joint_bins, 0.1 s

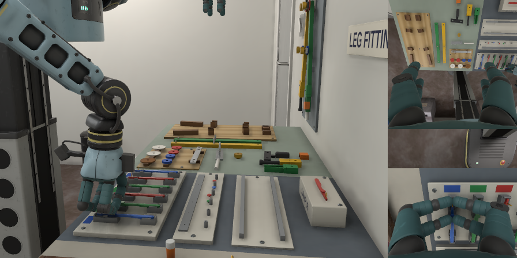R joints 56 83 -106 118 62 -53 -46, 267 -359 11, -8 0 -100, 0 100 0, 0, tips 19 -6 109, 19 8 108, -19 8 109, -19 -8 109. L joints 114 39 -92 102 -69 99 -25, 434 125 409, 0 0 -100, 0 -100 0, 112, tips 19 66 131, 19 -66 131, -19 -66 131, -19 66 131. Torso joints 800. Base. Camera 515 -957 316, -13 97 -23, 99 13 -1

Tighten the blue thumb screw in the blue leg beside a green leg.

125 127 132 127 132 130 170 0 128 128 128 128 128 128 128 128 128 128 128 128 128 128 128 128 128 128 128 255 128 128 128 128 128 128 128 128 128 128 128 128 128 128 128 128
